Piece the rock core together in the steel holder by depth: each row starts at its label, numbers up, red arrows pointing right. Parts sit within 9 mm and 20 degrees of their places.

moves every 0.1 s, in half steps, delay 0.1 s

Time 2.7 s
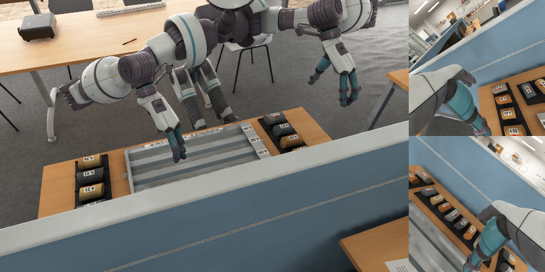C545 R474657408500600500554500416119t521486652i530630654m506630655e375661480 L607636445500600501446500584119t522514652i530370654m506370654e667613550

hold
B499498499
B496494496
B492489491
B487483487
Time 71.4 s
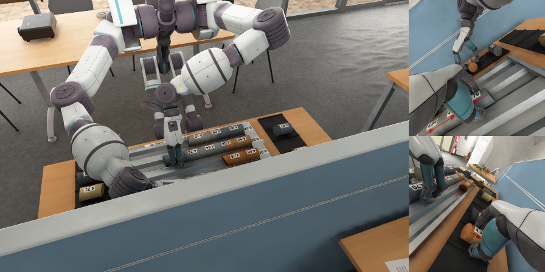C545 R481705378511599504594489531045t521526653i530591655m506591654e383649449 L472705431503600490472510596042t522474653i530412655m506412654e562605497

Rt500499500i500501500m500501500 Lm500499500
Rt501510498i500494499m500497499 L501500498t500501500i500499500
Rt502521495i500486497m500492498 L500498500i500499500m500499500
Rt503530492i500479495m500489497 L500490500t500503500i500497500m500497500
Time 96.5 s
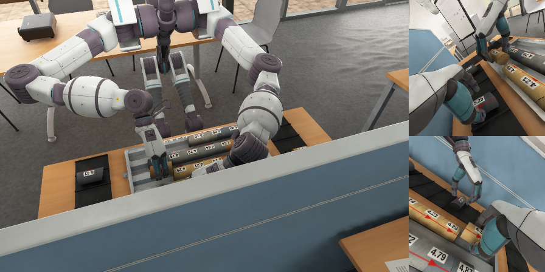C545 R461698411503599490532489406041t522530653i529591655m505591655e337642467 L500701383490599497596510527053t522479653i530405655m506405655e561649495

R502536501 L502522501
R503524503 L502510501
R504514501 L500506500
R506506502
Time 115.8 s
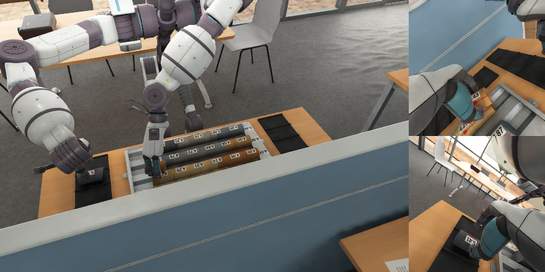C545 R392694411497599510471489595049t521523653i530592654m506593655e342617465 L453689405500600498486502599041t521474653i529413655m505413654e526577493

L454510491498472499500e471562467
L478506497e485534482
L492502499500496500500
hold
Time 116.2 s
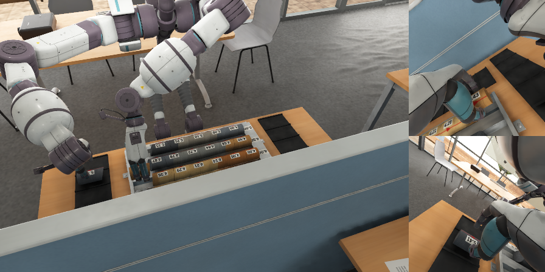C545 R392693411497599510471489595049t521523653i530592654m506593655e342616464 L445691403501600497469503595041t521474653i529413654m505413654e522586489

L499498502
hold
hold
R500518500500502500500t500497500i500503500m500503499 L499510497500502500500e511524493
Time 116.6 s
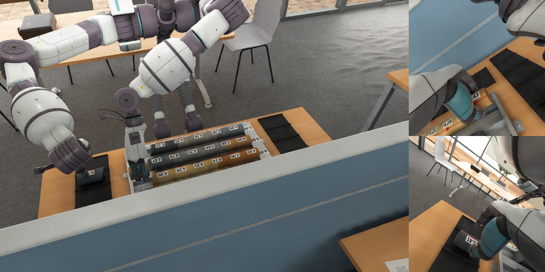C545 R392693411497599510471489595049t521523653i530592654m506593655e342616465 L444690403501600498469502595041t521474653i529413654m505413654e522586489

R500538500 L498524493500504500500e523550487
R500548500500502500500m500502500 L502538494e526562483
R501544498 L505538497e526562485
R500534500 L504534501e525556489
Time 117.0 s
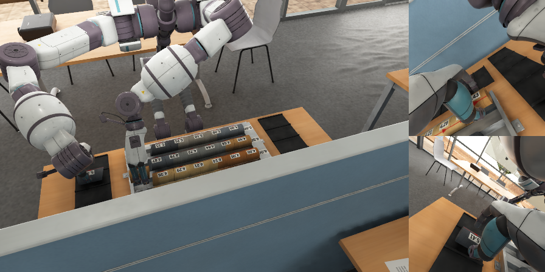C545 R392701411497599510472489595054t521521653i530595654m506595654e343620464 L444696402501600498470502596041t521474653i529413655m505413654e527597486

R499522502 L501528503e515542492
R499510502 L500522500e510532495
L499522502t502468491m501511497e510534495
L500518500e510534495
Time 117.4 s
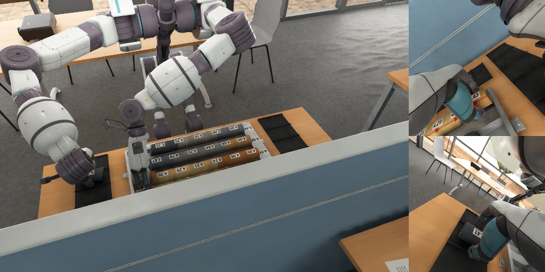C545 R392706411497599510472489595054t521521653i530595654m506595655e343622463 L445703402501600498471502596041t521474653i529413655m505413654e529606484

R501500498 L500510500e512532495
L499506502e509530497
L499506502e511524499
Re500498500
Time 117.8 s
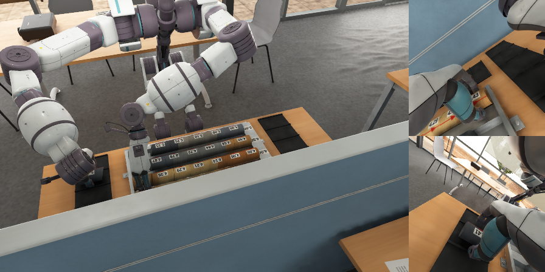C545 R392706411497599510472489595054t521521653i530595654m506595655e343621463 L445705402501600498470502596041t521474653i529413655m506413655e532612484

hold
L499502502
hold
hold
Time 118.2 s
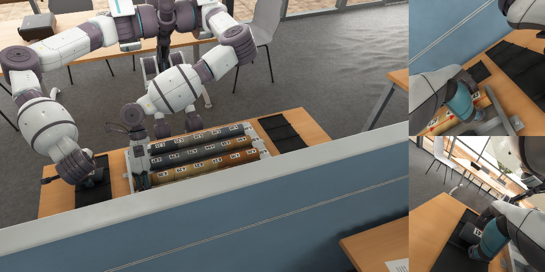C545 R392706411497599510472490595054t521521653i530595654m506595655e343621463 L445706402501600498471502596041t521474653i529413655m506413655e532613484

hold
Rt500504500i500497500m500496500 L500500500t501484497i500511498m500506499
Rt500506500i500495500m500495500 Lt499500500i500501500m500501500
Rm500495500 Lt500501500i500499500m500499500
Rt500504500i500499500m500499500
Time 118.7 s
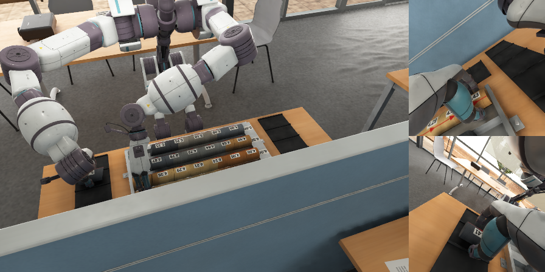C545 R392706411497599510472489595047t521525653i530592654m506592655e343621463 L445706402501600498471502596043t521476654i529412655m506412655e532613484

Rt500503500i500501500 Lt500500499i500499500m500499500
R500500500i500497500m500497499 L500498500i500499500m500499500
Rt501514497i499489498m500493498 Lt500503500i500496500m500496500
Rt502525494i499481496m500489497 Lt500504500
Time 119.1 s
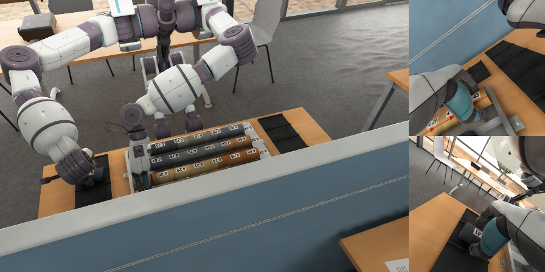C545 R392706411497599510472489595045t521527653i530591655m506592655e343621463 L445705402501600498471502596046t521477653i529411655m506410655e532613484

Rt503528492i499481495m500489497 Lt500503500
Rt503529492i500480495m501488497 Lt501500500
Lt501497500m500500499
hold
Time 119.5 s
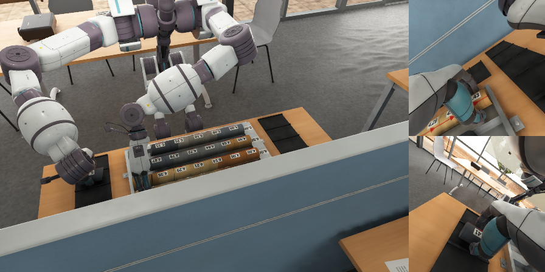C545 R392706411497599510472489595041t521529653i530589654m506590654e343621463 L445705402501600498471502596052t521479653i530407655m506407655e532613484

hold
hold
L500494500t500499500
L500484500
R500494500 L500470500e501476503
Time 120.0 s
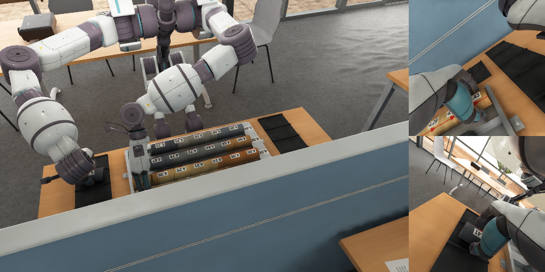C545 R392706411497599510472489595041t521529653i530589654m506590655e343621463 L445704402501600498471502596049t521477653i530407655m506407654e532612484

R500482500 L500458500e503470505
R500462500e497486501 L512448502500496500500e510468508
R500442500 L535446501498488499500e522468511
R499446502 L568460503498476499500e535470516
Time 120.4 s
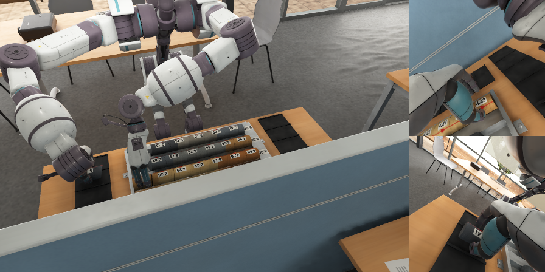C545 R392699411497599510472489595041t521528653i530589654m506590655e342619464 L448694402501600497467503594049t521477653i530407655m506407654e535606485

L600472503500466500500e550474521
R512476508 L621490504501458498500e555488520
R533452521 L628498502501456498500e553492519
R565440540500498500500e508466501 L627496504499456497500e552490521
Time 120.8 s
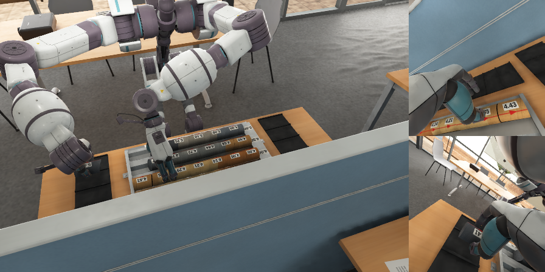C545 R395691413497599510472490595041t522528653i530589654m506590655e341615465 L471691403502600496442504581049t521477653i529407655m506407654e546602490

R595462565e519474494 L627496505499454497500e548496520
R614486577500498500500e528484486 L627496505499454497500e546496521
R618496578500496500500e536490480 L628500502501456496500e544500521
R609502573e541494478 L628500500501456496500e542502520
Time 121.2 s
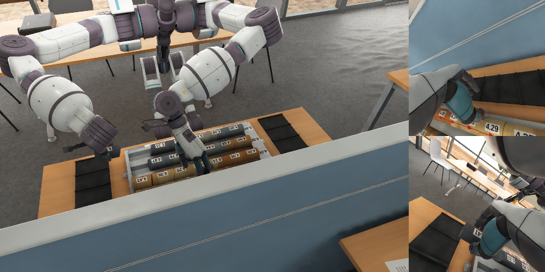C545 R417686428496600509470491595041t522528653i530589654m506590655e347611462 L498690404504600496419505558049t521477653i529407655m506407654e557601495

R595506565503498499500e541498478 L626502501501456496500e538506519
R574512551e536502480 L625502503499454496500e536510518
R553518536e528506484 L627504504499454496500e534510517
R531516521e518506491 L625504503501456496500e532510517
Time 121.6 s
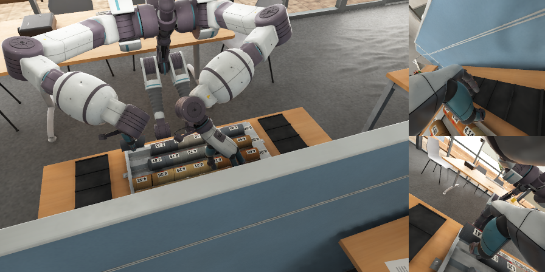C545 R433689439496600509469490595041t522528653i530589654m506590655e354611459 L525690405506600497404507528049t521477653i529407655m506407654e566603499

R514508509 L626504501501456496500e527514513
L626506501501456496500e522516509
L626506501501456496500e520518509
L617508502501458496500e516520507
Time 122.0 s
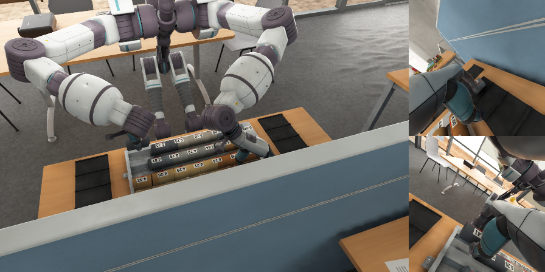C545 R435690440497599510469490595041t522528653i530589654m506590655e355611458 L552691406508600501400508496049t521477653i529407655m506407654e571606502

L604510502499464496500e512522502
L580510501501472496500e508520502
L556510502501480498500e503514499
L531512502501488498500
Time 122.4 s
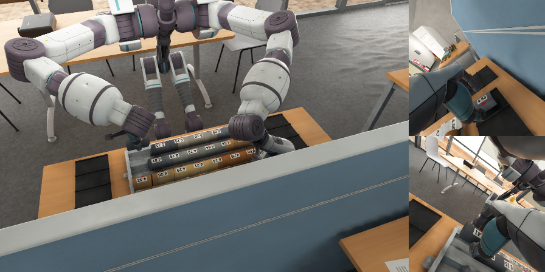C545 R435690440497599510469490595041t522528653i530589654m506590655e355611458 L570693407509600503404509475049t521477653i529407655m506407654e574611503

L513504500
hold
hold
hold
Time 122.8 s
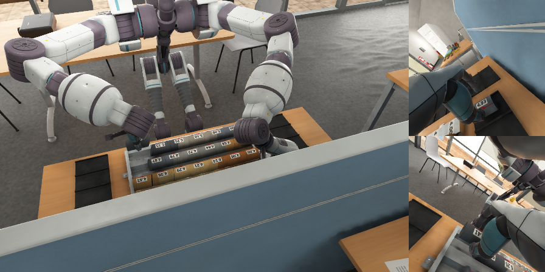C545 R435690440497599510469490595041t522528653i530589654m506590655e355611458 L572694407510599503404510473049t521477653i529407655m506407654e573611503

hold
R500514500 L498516499t500502500i500498499m500498500
R499528502 L496532501t500503500
R500540500 L498546499i500498500
R501538498 L500544500
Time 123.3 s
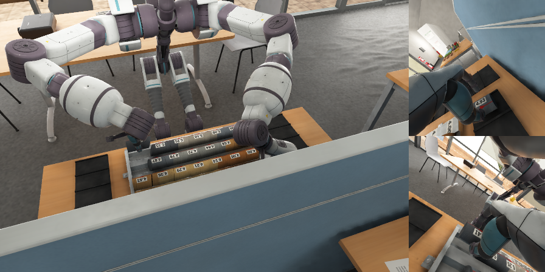C545 R435694441497599510469490595041t522528653i530589654m506590655e356614457 L571698407510599503404510473052t521478653i530406654m506405654e573615502

R500534500e503514497 L500534500
R499526502e505504497 L499522502
R497522501500502500500 L499512502
R496520501 L500504500
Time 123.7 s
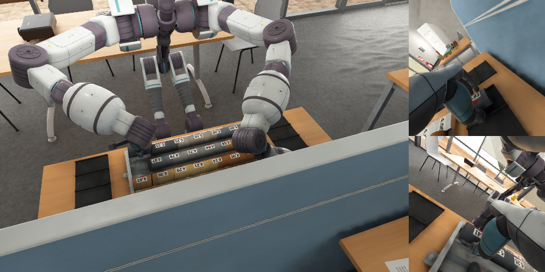C545 R435702440497599510469490595041t522528653i530589654m506590655e357617457 L571705407510599503404510473054t521479653i530405655m506405654e573617501

R496518499
R499510497
R500504500
R501502503
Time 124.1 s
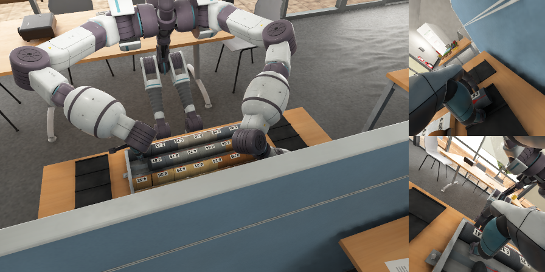C545 R434705440497599510470489595041t522528653i530589654m506590655e357619457 L571705406510599503404510473054t521479653i530405655m506405654e573618501

hold
hold
hold
R500502500t500515497i500490498m500494498 L500502500t500496500i500504500m500503500
Rt500499500i500499500m500499500 Lt500495500i500505500m500504500
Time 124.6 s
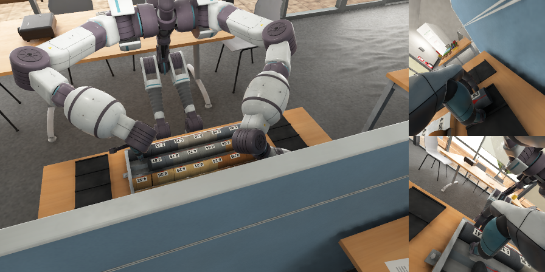C545 R434705440497599510470490595041t522528653i530589654m506590655e357619457 L571705407510599503404510473053t521479653i529405655m506406654e573618501

R500500500i500501500m500501500 L500502500t500495500i500505500m500504500
Lt500496500i500505500m500504500
Rt500500499i500501500m500501500 Lt500501500i500502500m500504500
R500498500t500499500i500501500m500501500 Lt500501500m500499500
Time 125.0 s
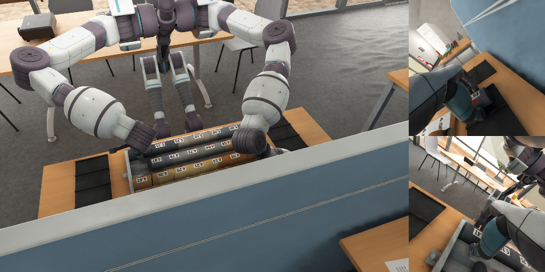C545 R434705440497599510470490595045t522526653i530591654m506591655e357619457 L571705407510599503404510473045t521475653i529410655m506410654e573618501

R500490500t500498500i500502500m500502500 Lt501489498i500507498m500502499
R500480500 L500498500t502476495i500514497m500506498
R500464500t500498500i500501500m500501500e497478503 L500488500t503469492i500520495m500510497
R498454499500502500500t500499500i500499500 L500474500
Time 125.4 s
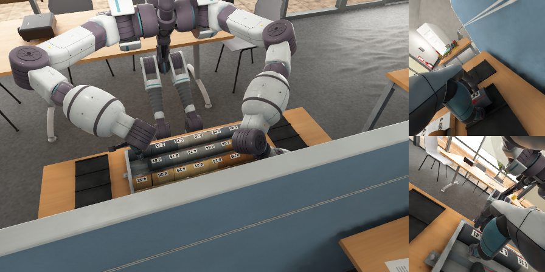C545 R434701440497599510470489595049t522524653i530593654m506593655e356617457 L571705407510599503404510473042t522473653i530411654m506410654e573618501

R492458493500514500500 L500452500i500521495m500510498e502468507
R482470484500530500500 L496432501500502500500e503458509
R467478472500554500500e480498508 L473426504500508500500t502471492e503454509
R459478465500572500500e429500538 L448432506500516500500t502470492e501454511
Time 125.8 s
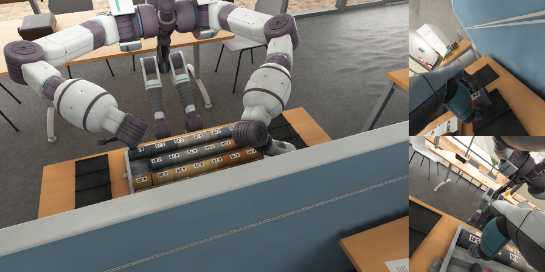C545 R431694437498599511492489599049t522524653i530592654m506593655e350614460 L570693407510599503404510475041t522473653i530412655m505411654e573610503

R454476462499580497500e414508550 L412454511500528500500e494458504
R452476461499582497500e412508556 L381478516500538500500e491470501
R454476460499582497500e418506559 L368490518500544500500e483472494
R454480462499582497500e418508564 L368494518500544500500e478476491
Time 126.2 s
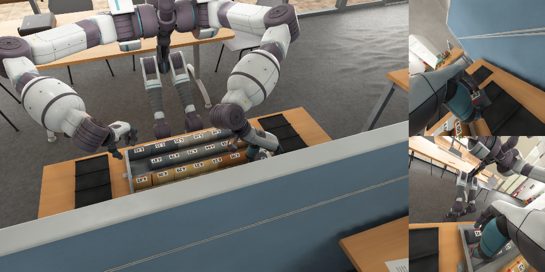C545 R422689428504599509549490587049t522524653i530592654m506593655e333615471 L547687409511599500401511501041t521473653i530412655m505411654e571603503

R454480460499582497500e419508566 L370492517500544500500e476480490
R454480462499582497500e423508569 L369494516502544501500e471486486
R455480462498582499500e426510573 L370496517501544503500e466488483
R455480462498582499500e432512574 L369496516499542502500e464488482
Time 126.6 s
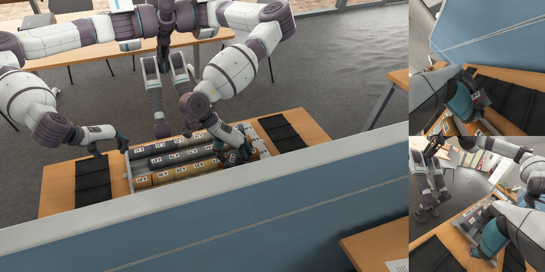C545 R413685420508600506589490544049t522524653i530592654m506593655e317616485 L519687412510599497406511533041t521473653i530412655m505411654e565599500

R455480462496582499500e435514576 L370496517499542502500e460488481
R455482462496582499500e442516576 L370500519499544502500e454488479
R457484463497582497500e447522571 L370500517499544502500e456488481
R457484463496580499500e456528565 L372500517499544502500e451496478
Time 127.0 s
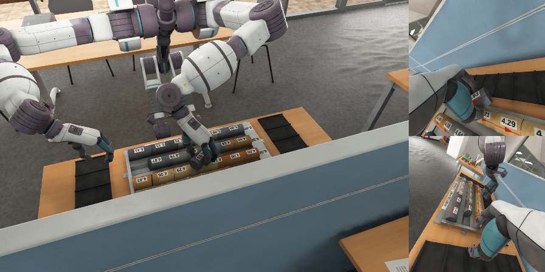C545 R404681411510600500599490486049t522524653i530592654m506593655e305619499 L491687415509599493421511561041t521473653i530412655m505411654e555597496

R460484462496578499500 L377500517499542502500e454496481
R462486462496576499500 L379502515499540502500e452500480
R463486465496574501500 L384504515501538503500e452504480
R464486467496572501500 L386504513501538503500e451502482
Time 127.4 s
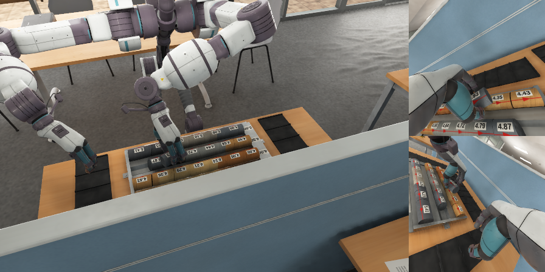C545 R396678403508600495576491436049t522524653i530592654m506593655e299623509 L465687418507599492443511581041t521473653i530412655m505411654e544596491

R466488468496568501500 L395504512499536502500e455506483
R470492469497564501500e497508503 L403506513499534502500e457508484
R477496474496552501500 L421508510499528502500e464506488
R483504482496538501500 L443510507499520502500
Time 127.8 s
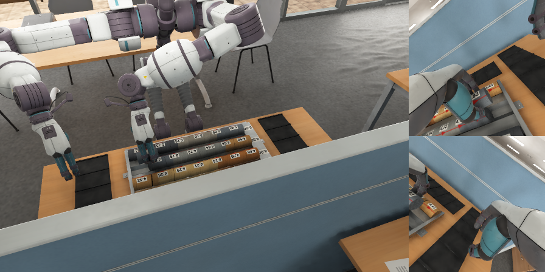C545 R389677397505600492541490409049t522524653i530592654m506593655e298624510 L444689421504599491464510593041t521473653i530412655m505411654e535597488

R489502488497522501500 L468508502499512502500
L487502500
R503500499499502502500
hold
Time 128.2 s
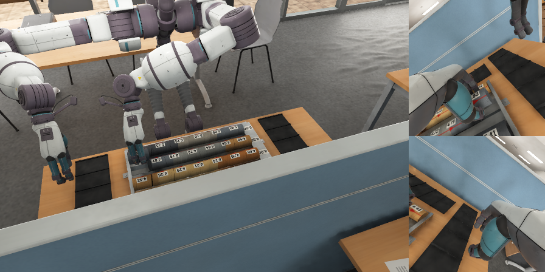C545 R388677395504599491531490406049t522524653i530592654m506593655e299624509 L440690421503599490469510595041t521473653i530412655m505411654e533599487

hold
L498514499
L497530497
L499540497
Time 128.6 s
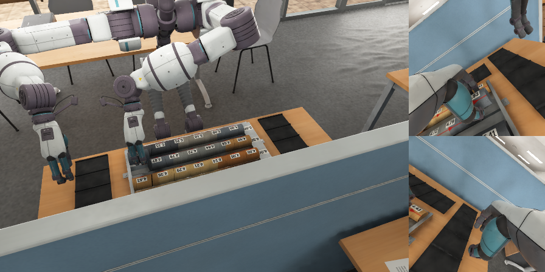C545 R388677395504599491531490406049t522524653i530592654m506593655e299624509 L439693421503599490469510595041t521473653i530412655m505411654e532601486

L501540498e494520494
L502534501e491514495
R499498502 L500526500
L498522499e502528494
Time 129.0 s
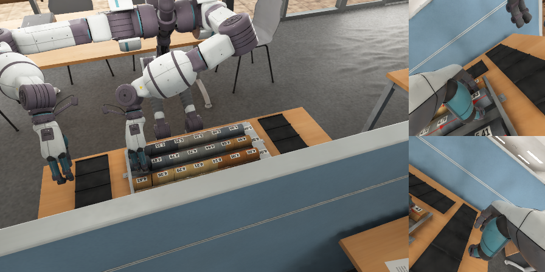C545 R388677395504599491531490406049t522524653i530592654m506593655e299625509 L439701421503599490469510595041t521473653i530412655m505411654e531605485

L498522499e504534495
L498518499e508534496
L499514502e508536496
L498502499
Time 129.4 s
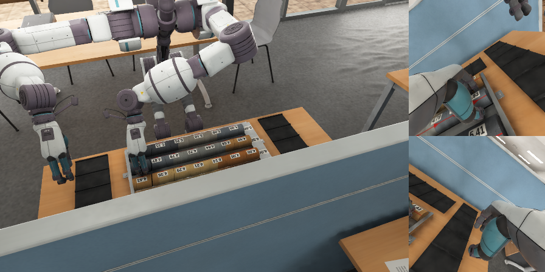C545 R388677395504599491531490406049t522524653i530592654m506593655e299624509 L439705420503599490469510595041t521473653i530412655m505411654e532613484

L500504500t504470492m501510497
hold
hold
hold
L500504500t502485497i499510498m500505499
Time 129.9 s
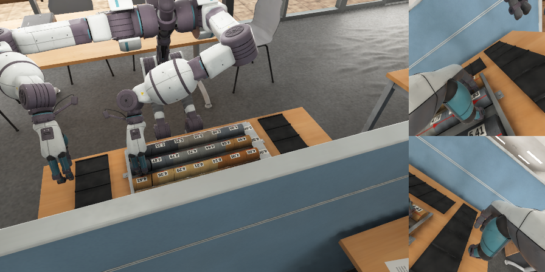C545 R388677395504599490531490406049t522524653i530592654m506593655e299624509 L439705420503599490469510595041t521473653i530412655m506411654e533613484

Lt500499500i499500500m499500500
Lt500501500i500499500m500499500
hold
Lt500501500i501500500m500499500
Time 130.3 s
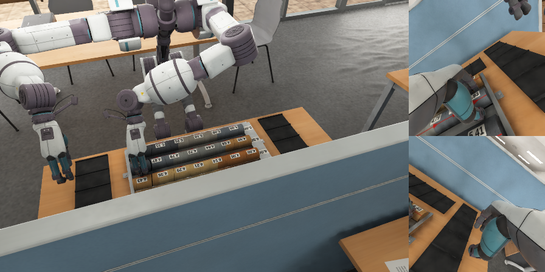C545 R388677396504599490531490406049t522524653i530592654m506593655e299624509 L439705420503599490469510595044t521474653i530410655m506410655e533613484

Lt500502500m500498500
Lt500503500i500498500m500496500
Lt500504500
Li500498499
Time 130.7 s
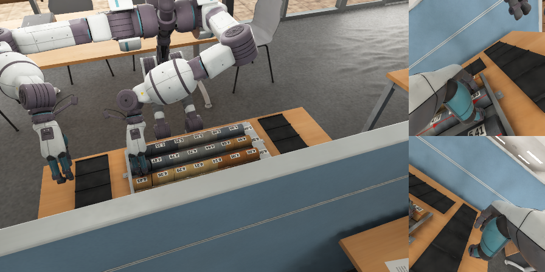C545 R388677396504599490531490406049t522524653i530592654m506593655e299624509 L439705421503599490469510595047t521476653i530408655m506409654e533613484

Li500499500m501496500
L500498500t500503500
L500488500
L501470498t500501500i500501500m500497500
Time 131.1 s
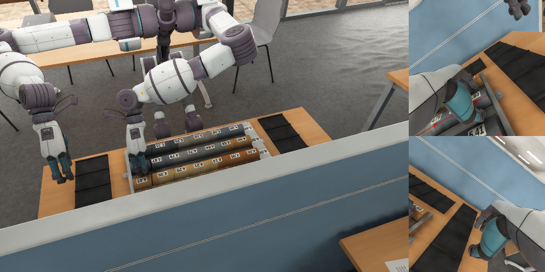C545 R388677395504599491531490406049t522524653i530592654m506593655e299624509 L439704421503599490469510594052t521479653i530407655m507406654e533613484

L500456500t500499500m499500500e505472504
L500448500t500498500m499502500e504462508
L499448502
L500462500
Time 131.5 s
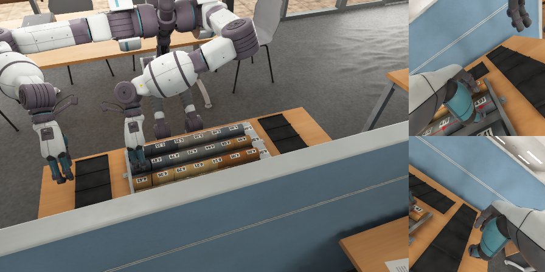C545 R388677396504599491531490406049t522524653i530592654m506593655e299625509 L439694421503599490469510594050t521478653i530408655m506407654e534607485

L500480500
hold
hold
hold
Rt500496500i500504500m500503499 L523494506t500504501i500495500m500496501
